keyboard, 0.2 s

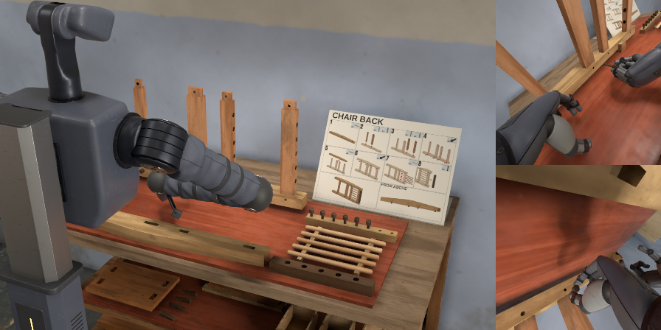R -213 918 1744, 57 21 80, -71 62 34, 3, tips 16 33 124, 16 58 125, 7 45 63, -10 43 56, -22 42 51. L -406 909 1796, 17 97 -20, -76 0 -65, 55, tips 15 -12 125, 23 -81 126, 6 -82 126, -10 -41 66, -21 -39 60. Base. Camera 1000, 0 43 90, 100 1 0

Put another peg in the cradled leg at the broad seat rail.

R> d4 f17 w24 q1 l2 x3 L> x1
